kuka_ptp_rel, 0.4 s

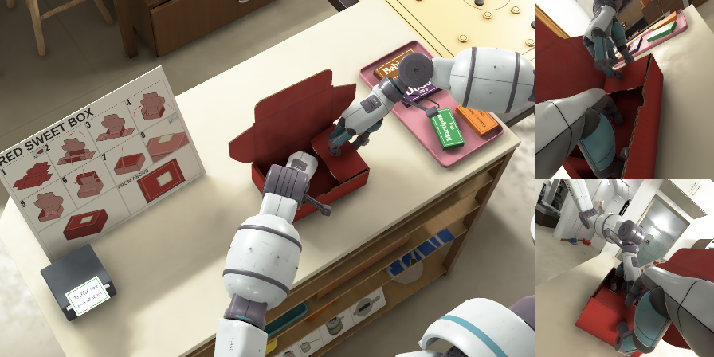R joints 79 44 -71 91 117 -48 -65, 697 -51 68, 3 37 -93, 5 93 37, 21, tips 22 27 140, 25 84 141, 9 54 87. L joints 60 40 -52 106 48 -59 -4, 697 86 9, 13 6 -99, -61 79 -3, 33, tips 21 -21 138, 23 -95 140, 9 -55 93. Torso joints 486. Base. Camera -32 662 1627, 42 -29 -86, -55 -84 1

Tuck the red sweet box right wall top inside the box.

R: PTP_REL {A1 7.97, A2 -1.67, A3 -8.74, A4 1.57, A5 -12.09, A6 -2.49, A7 13.80}
R: GRIP(27.8)
R: SET_thumb({thumb_x -0.4, thumb_y -9.2, thumb_z -1.0})
R: SET_index({index_x -1.5, index_y 7.3, index_z -0.9})
R: SET_middle({middle_x 0.0, middle_y 0.5, middle_z 1.2})
L: PTP_REL {A1 -0.02, A2 -0.07, A3 -0.05, A4 0.00, A5 -0.12, A6 -0.05, A7 0.07}
L: GRIP(40.7)
